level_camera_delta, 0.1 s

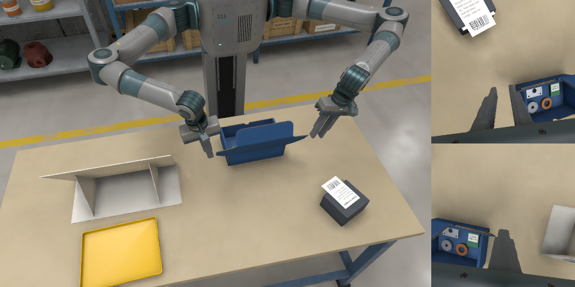R -54 887 667, 17 98 4, -96 17 -20, 0. L 351 891 752, -25 97 -5, -95 -26 -20, 25. Base. Camera 1068, -3 78 63, 100 4 0

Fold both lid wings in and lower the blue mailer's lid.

R515500503500501499500 L487501496499500500500 B500500500
